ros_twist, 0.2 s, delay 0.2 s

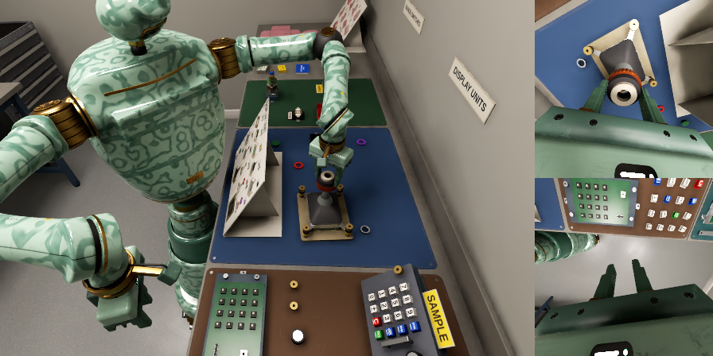R 517 -299 312, 0 0 -100, 88 -47 0, 30. L 456 274 190, 0 0 -100, -98 -18 0, 53. Base. Camera 837 -256 848, -55 44 -71, 66 75 -5

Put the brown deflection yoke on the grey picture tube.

right_twist: {linear: {x: 0.000, y: 0.000, z: 0.000}, angular: {x: 0.00, y: 0.00, z: 0.00}}
right_gripper: {position: 0.030}
left_twist: {linear: {x: -0.002, y: 0.000, z: -0.095}, angular: {x: 0.00, y: 0.00, z: 0.00}}
left_gripper: {position: 0.044}
cmd_vel: {linear: {x: 0.000, y: 0.000}, angular: {z: 0.00}}
